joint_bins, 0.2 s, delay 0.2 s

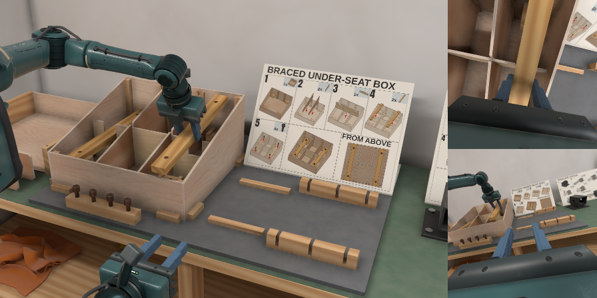R joints 18 51 -62 125 -76 -10 -65, 385 -29 182, 58 82 0, 82 -58 0, 40. L joints 77 70 -84 100 61 -83 86, 487 454 169, 23 33 -91, 81 -58 -1, 37. Torso joints 501. Base. Camera 331 -756 723, 18 88 -44, 98 -20 1

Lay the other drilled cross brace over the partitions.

128 128 128 128 128 128 128 92 125 128 127 127 127 131 129 64 128 128 128 128
